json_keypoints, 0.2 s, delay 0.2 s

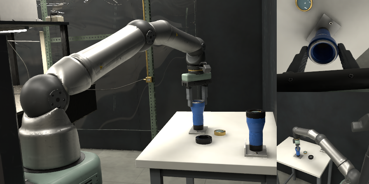R 745 -117 119, 0 0 -100, -80 59 0, 57. Base. Camera -572 -633 410, 85 51 -16, 50 -86 -7
{"arm": {"points": [744.6, -117.6, 239.3, 775.7, -140.0, 119.3, 713.8, -94.3, 119.4]}, "base": [0.0, 0.0, 0.000]}

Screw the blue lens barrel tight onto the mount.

{"arm": {"points": [745.7, -117.4, 239.5, 747.8, -151.7, 119.4, 744.2, -82.7, 119.5]}, "base": [-0.1, 0.1, 0.000]}
